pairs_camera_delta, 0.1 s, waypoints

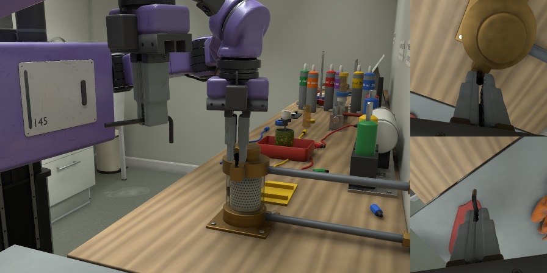R -63 -27 492, 2 97 23, 69 16 -71, 4. L 52 27 676, 0 98 22, 99 4 -15, 8. Base. Camera 323, 0 -98 -22

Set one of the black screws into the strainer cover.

R: position x=+0 y=+0 z=+0 rotation rx=-0.1 ry=-0.2 rz=-0.2 grip=-3 | L: position x=+0 y=+6 z=+1 rotation rx=+0.4 ry=-0.3 rz=+0.1 grip=-8 | base forward=+0 left=+0 turn_left=+0.1
